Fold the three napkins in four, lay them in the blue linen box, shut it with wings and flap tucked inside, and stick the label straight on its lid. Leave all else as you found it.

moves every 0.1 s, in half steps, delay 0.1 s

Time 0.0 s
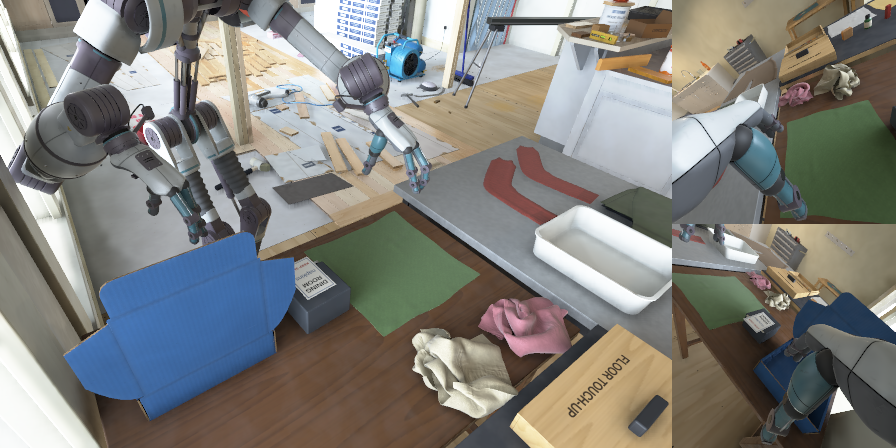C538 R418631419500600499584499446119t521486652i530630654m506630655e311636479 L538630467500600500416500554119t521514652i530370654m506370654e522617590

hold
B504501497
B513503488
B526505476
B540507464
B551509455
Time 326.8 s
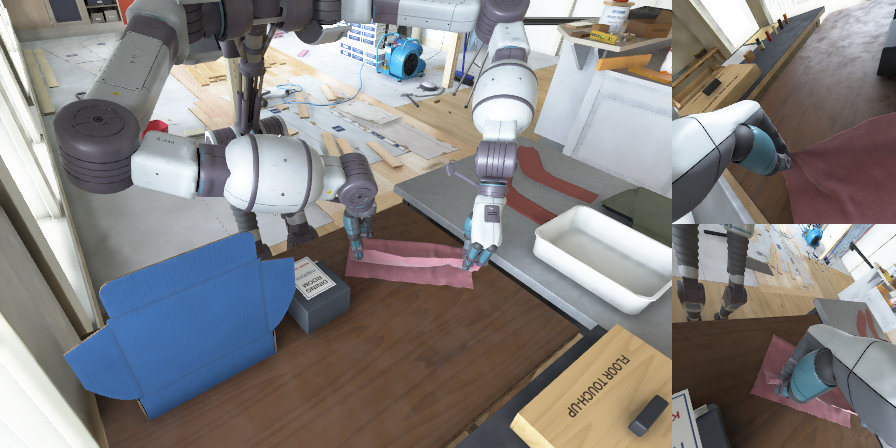C538 R519665436508597476529521593000t520546654i525565655m509556579e408576394 L584665429493599510501490599000t521450654i525432656m509444578e611552546

R499516496502500500500 L499514496
R500524492 L498524491502500500500
R498530491504500499500 L498530489504500501500
R498532489 L501532488
R499530487502500498500 L501530488502500498500
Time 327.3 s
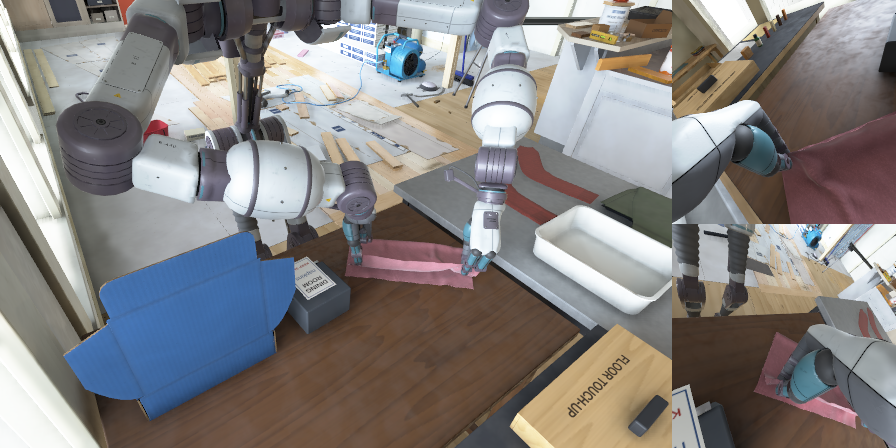C538 R518670435508597477529520594000t520546654i525565655m509556579e408578395 L583670427493599512502488599000t521450654i525432656m509444578e610554542

R498526491 L498526489502500498500
R499518494502500500500 L497520493
R499510496 L501512496
hold
L500500500
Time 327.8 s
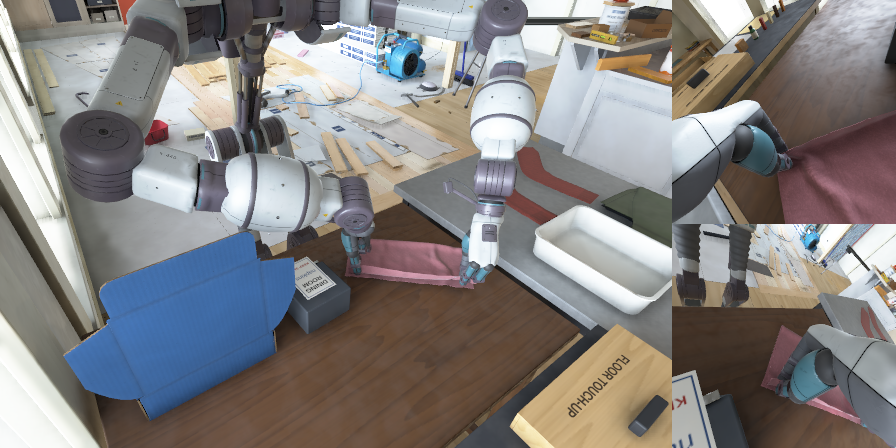C538 R518675433508598479529518594000t520546654i525565655m509556579e408581396 L583675425493599514501486599000t521450654i525432656m509444578e609558538

hold
hold
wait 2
R502500502
hold
hold
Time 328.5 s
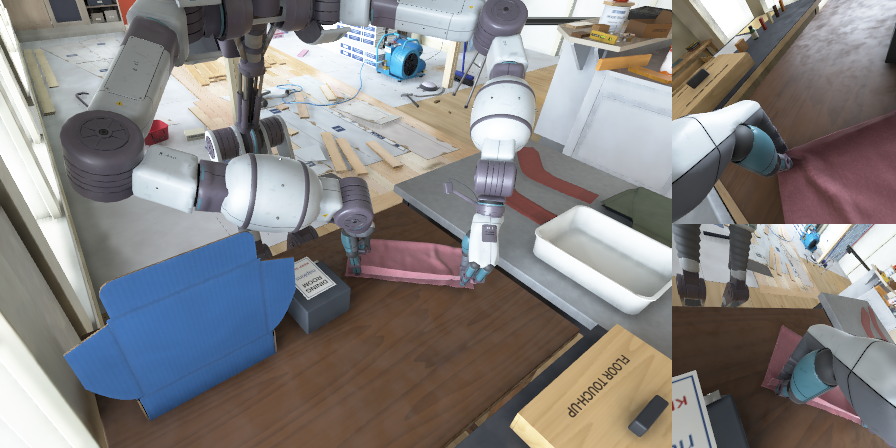C538 R518675433508597479529518594000t520546654i525565655m509556579e408581396 L583675425493599514501486599000t521450654i525432656m509444578e609558538

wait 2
Rt502507497i501495498m500499503 Lt501495498i501507498m500501503
Rt501497499i499507500m500498509 Lt500506499i499496499m500502509
Rt501490499i498516500m500499509 Lt500513499i498488499m500501508
Rt501488500i498517500m500500508 Lt500515500i498486499m500502510
Ri498511500m499500507 Lt500511500i499489500m500500504
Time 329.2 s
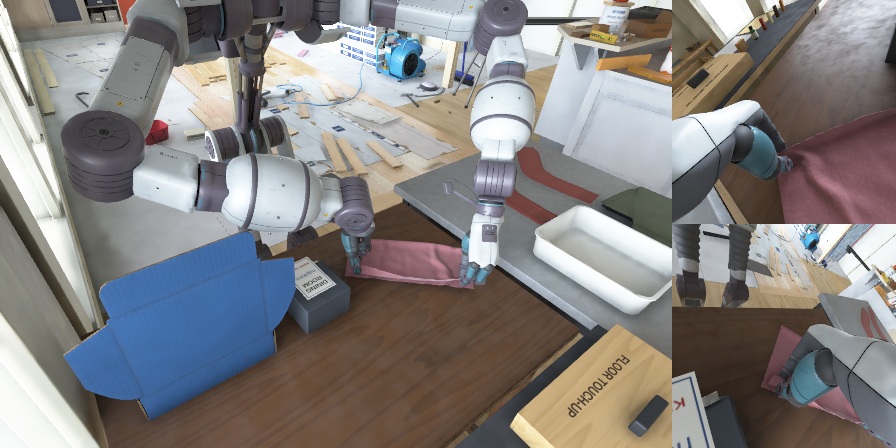C538 R518675433508597479529518594000t521544653i524570655m509554586e408581396 L583675425493599514501486599000t521455653i524429655m509446586e609558538

Rt500496500m500499504 Lt500505500i499496500m500500503
Rm500500503 Lt500501500m500499502
Lm500500503
hold
hold
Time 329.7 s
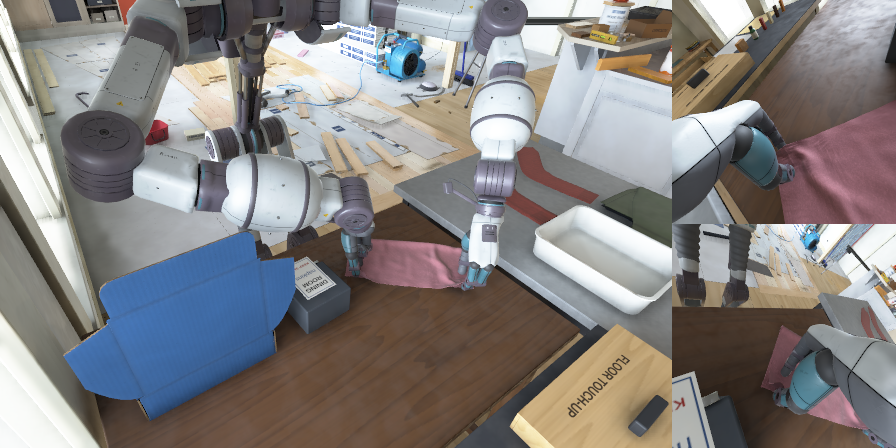C538 R518675433508597479529518594012t521535653i523581655m509554593e408581396 L583675425493599514501486599012t521465653i523419655m509446592e609558538

hold
R499498494 L499500494
R499498487 L499500487
R498498483 L496498483
R498498483502500498500 L496496483
R500494484 L498492483
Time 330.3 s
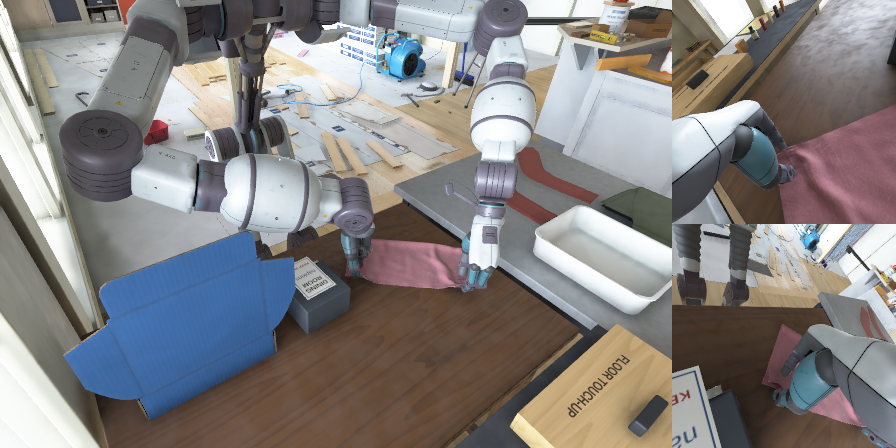C538 R518675432508598479529518594012t521535653i523581655m509554593e407581396 L583675423493599514502486599012t521465653i523419655m509446593e608558536

R503488486500502500500 L500486484e497490487
R504480491e501482494 L499480485500498500500e498484489
R504474493500504500500 L501474488500496500500
R502472492500504500500 L499474494
R501474494 L499472494500498500500
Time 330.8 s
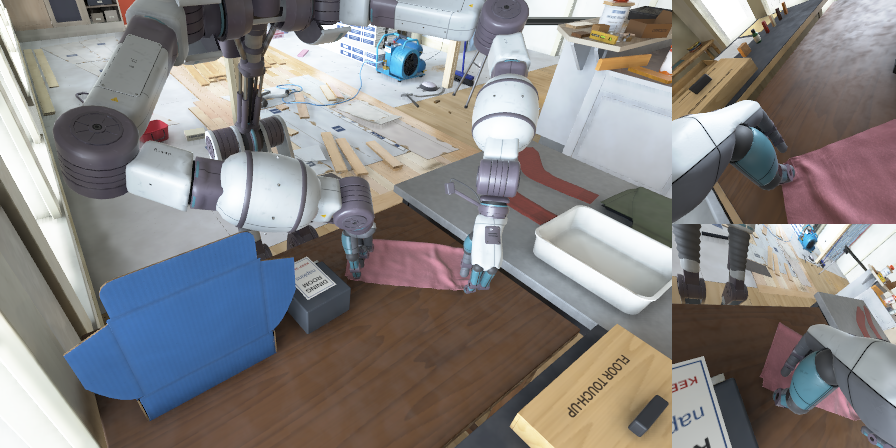C538 R518671429508598480530517594012t521535653i523581655m509554593e406579395 L582671419493599514500486599012t521465653i523419655m509446593e608556534

R501476496500502500500 L499474496
R500478498 L500478498500498500500
R500486500 L500488500
hold
hold
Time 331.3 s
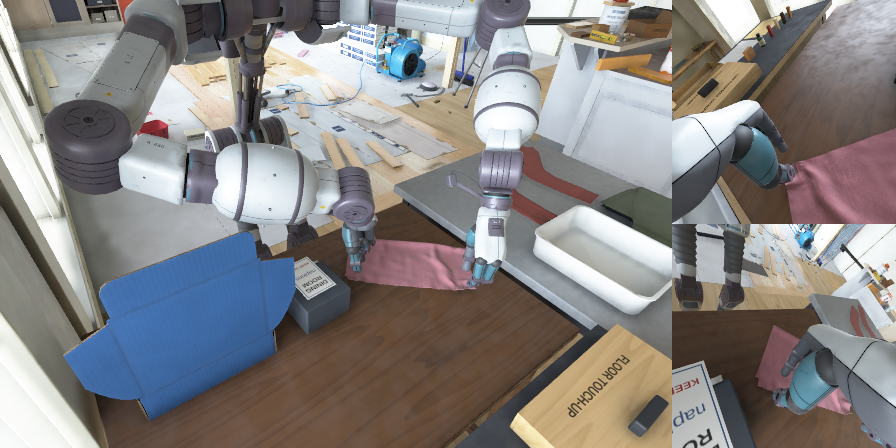C538 R518666428508598480532517593012t521535653i523581655m509554593e405576395 L582666418493599514499486599012t521465653i523419655m509446593e608553535

hold
hold
R508484502502508502500t500497500i500503500 L497484505498492502500t500503500i499497500
R513466505503516503500t500493500i499507500 L495468513498486502500t500506500i499494500e507478522
R519454508505522503500t500490500i499510500 L494458517495480503500t500510500i499491500e509472531
R517456508507524504500t500489500i499511500 L492458519495480503500t501511500i499489500
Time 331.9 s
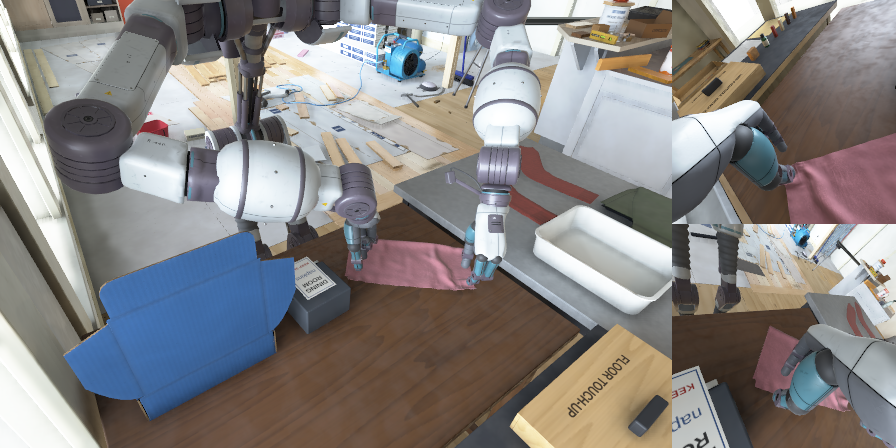C538 R520663428506598480537516592016t521532653i523584655m509554593e405575394 L582663419492599513494487599016t521468653i523416655m509446593e609552537

R517460506507524506500t500489500i499511500e507478495 L489462520497478503500t500511500i499489500
R518458504507524506500e507476495 L490460518498478502500t500508500
R521460505507524504500e509478496 L488462518495478503500
R521466505507526504500 L487468524495476503500
R521470505507528506500 L486472526495474503500
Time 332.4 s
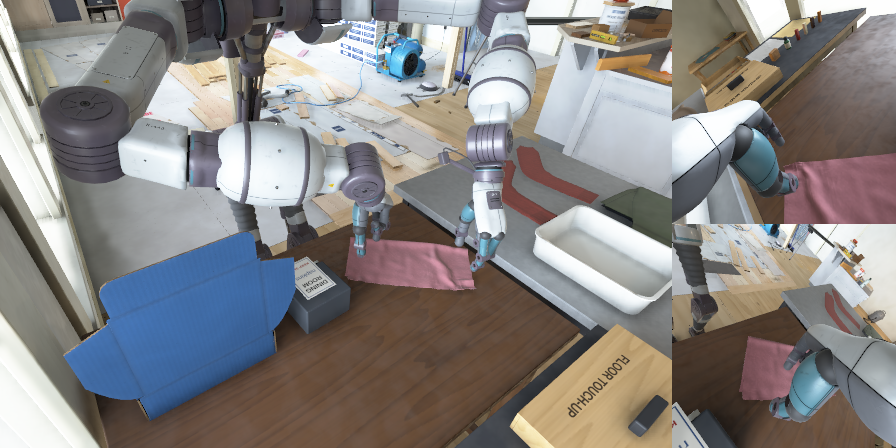C538 R524652430498599486555513583037t521519653i521598655m509554593e407570393 L579653424487599507476490597036t521481653i521403655m509446593e611548545

R521476505507530506500 L486476526495474503500
R522486503509530504500 L484490527495472503500
R522494501510530502500 L482496527495470503500
R524498501510530500500 L477502530496468501500e503518521
R524500501510530500500 L477500530494466501500e502518519
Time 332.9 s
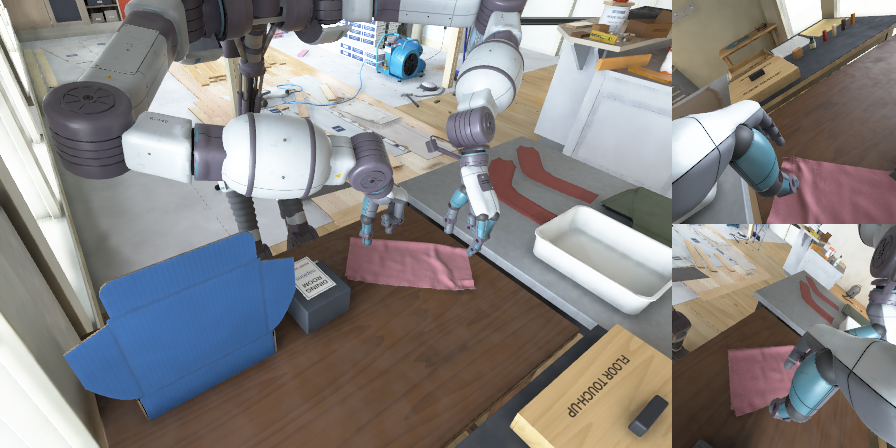C538 R529647431492600495573510567037t521518653i521598655m509554593e409569393 L575648430484599499454493588037t521482653i521403655m509446593e613551554

R525502499511532498500 L477502532494464501500e501520515
R525504497511532498500 L477502532494464501500
R525506497511532498500 L474506533496466501500
R525506497510530500500e504504501 L474506533496466501500
R525506497510530500500e504502501 L474508533494466501500
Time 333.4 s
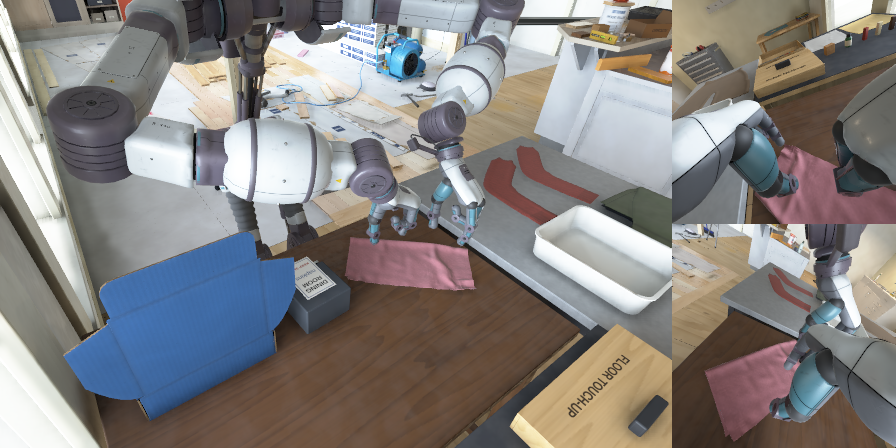C538 R536648432492600506589504545037t521518653i521598655m509554593e410571393 L570648438485598489429497571037t521482653i521402655m509446593e613556558

R526508495510530500500e504504501 L475508531494466501500
R526512495511530498500e503510503 L473512531496468501500
R524514495509528498500e503510503 L473512531496468501500
R522516495509526498500e503512503 L473514529496470499500
R520518494508524500500 L473516529496472499500
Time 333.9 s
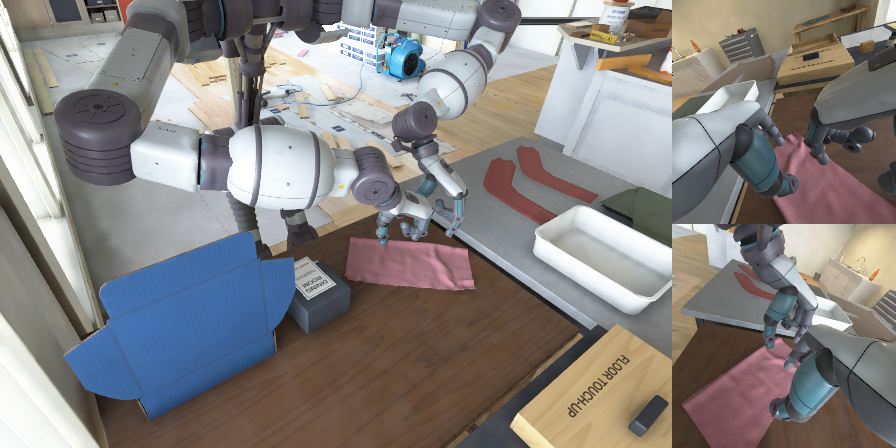C538 R542650431495598517598501521037t521518653i521598655m509554593e411572394 L563650446488597480412499547037t521482653i521402655m509446593e613562557

R520518492508524500500 L474516525496474501500
R520518492508524500500 L476516525498474502500e493526478
R518520494508522500500 L478518526498476502500e491524475
R518522494506520499500 L476520525498476500500
R518522494506520499500 L476522523496478499500
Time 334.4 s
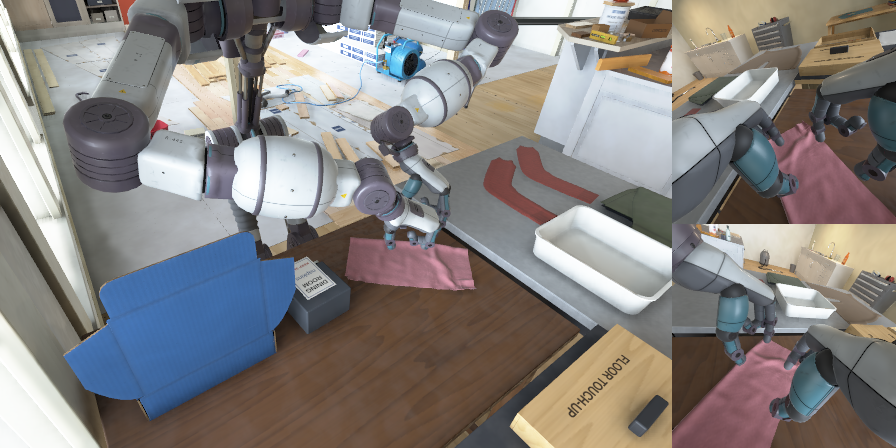C538 R547654430499597525600500501037t521518653i521598655m509554593e413576395 L558654452493596474403500526037t521482653i521402655m509446593e611569553

R515522495506520499500 L479520522498480500500
R509514496 L487514513498486500500
L493506505500494500500
hold
hold
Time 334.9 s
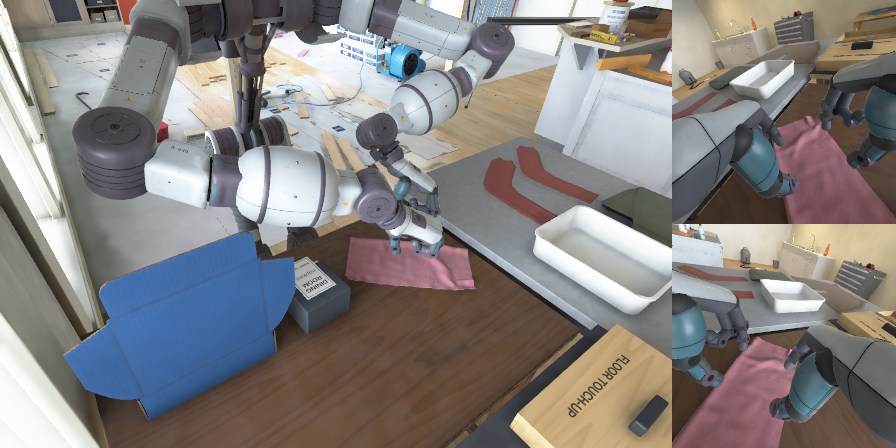C538 R550658428503596529599500489037t521518653i521598655m509554593e414579395 L554658456497596471401500512037t521482653i521402655m509446593e609576549

R500502500
hold
hold
Re495520505
Re487546513
Re483564519
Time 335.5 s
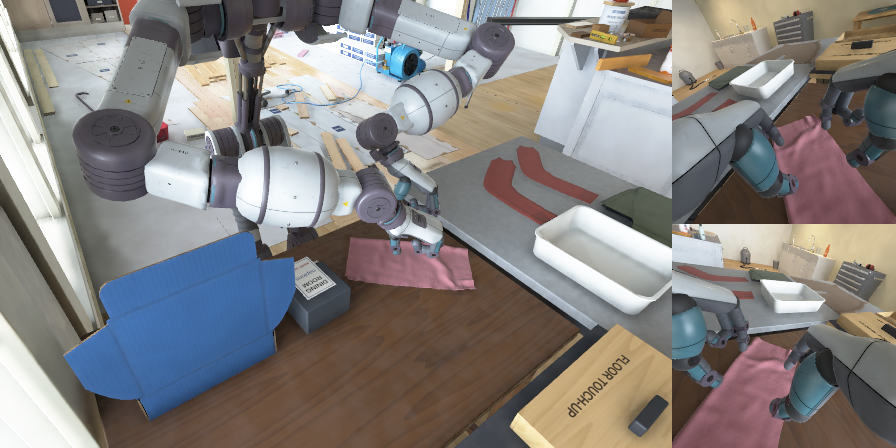C538 R551658428503596529599500489037t521518653i521598655m509554593e413580396 L554658456497596471401500512037t521482653i521402655m509446593e609576549

R500500500e485564521
Re487564524
Re488564526
Re491566529
Re493566531
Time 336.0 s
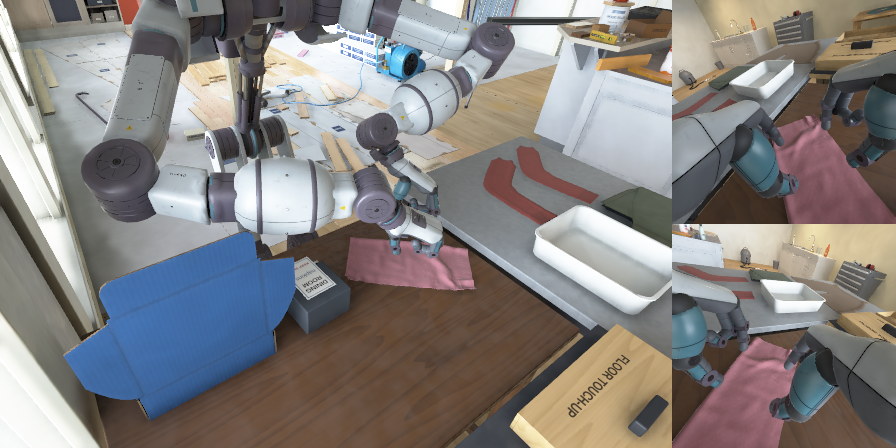C538 R550658428503596529599500489037t521518653i521598655m509554593e410596401 L554658456497596471401500512037t521482653i521402655m509446593e609576549

R500500500e495564534
Re498562534
Re500562537
Re501562539
Re505562542
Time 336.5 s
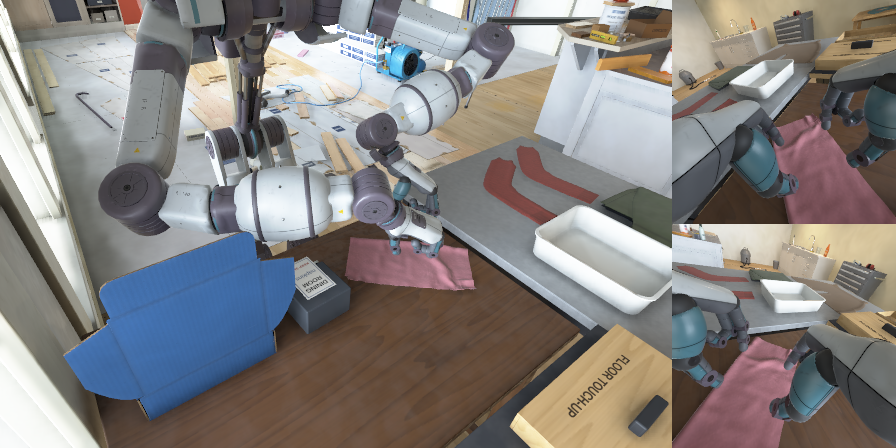C538 R550658428503596529599500489037t521518653i521598655m509554593e409612410 L554658456497596471401500512037t521482653i521402655m509446593e609576549

Re508562545
Re506548536
hold
hold
hold
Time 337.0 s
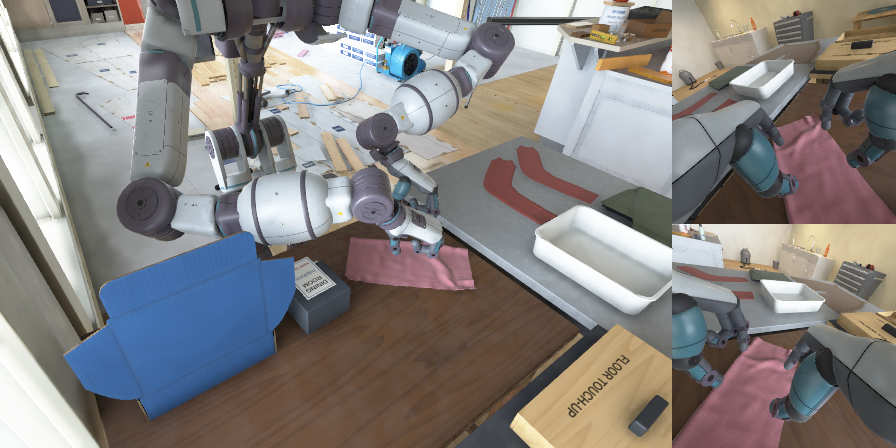C538 R550658428503596529599500489037t521518653i521598655m509554593e410625418 L554658456497596471401500512037t521482653i521402655m509446593e609576549

R500510502 L500510500
R501518504 L500520500
R501532506 L500532498e497510495
R503536507 L501538496e495512493
R503544507500502500500 L501544496e494518492
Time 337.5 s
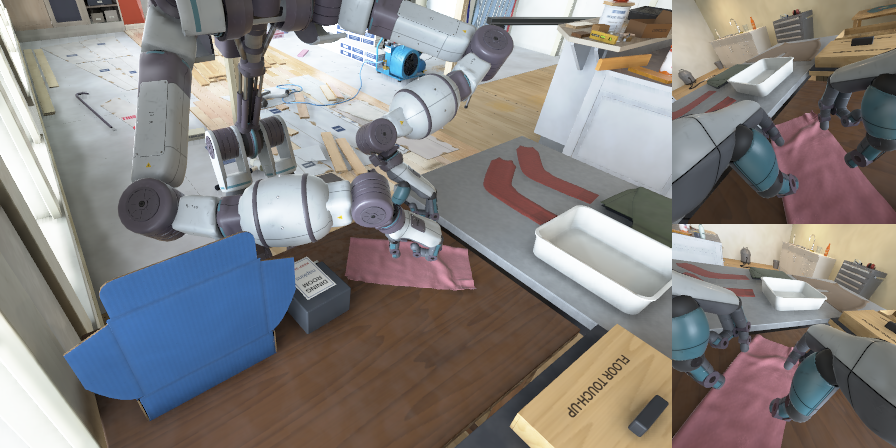C538 R550663429503596529599500489037t521518653i521598655m509554593e410625419 L554662456497596471401500512037t521482653i521402655m509446593e608578549

R502546509 L499548496e493524494
R500546508 L501546496e493522494
R501542506 L500540498e493520494
R501534506 L500532498e495516497
R501526504 L500526498e497512497
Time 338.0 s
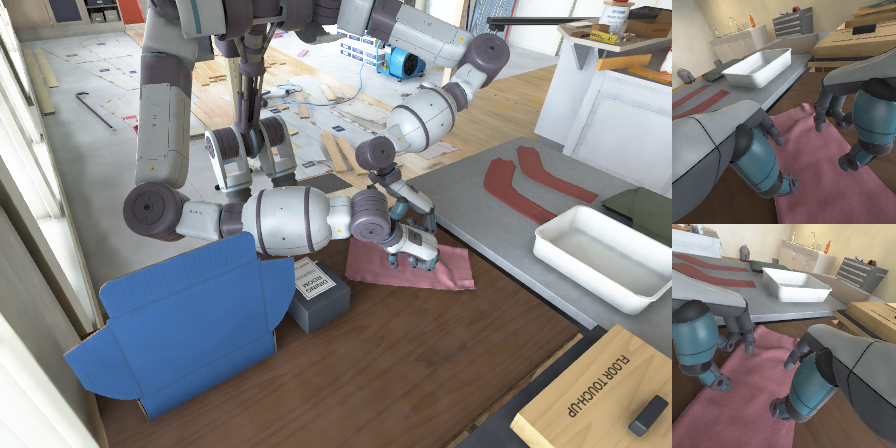C538 R551673431503596529599500488037t521518653i521598655m509554593e410629423 L554673455497596471401500512037t521482653i521402655m509446593e607582547

R502512502 L500514498
hold
hold
R500500500
hold
R500502500 L500502500
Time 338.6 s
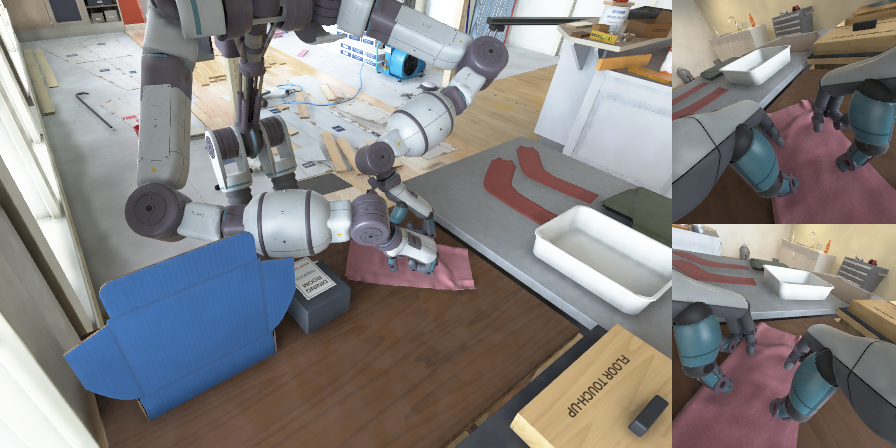C538 R551676431503596529599500488037t521518653i521598655m509554593e410631424 L554676455497596471401500512037t521482653i521402655m509446593e606584546

R500504502 L500504500
R500508502 L500506498
R500508502
R500506502 L498504498
R500508502 L498504498
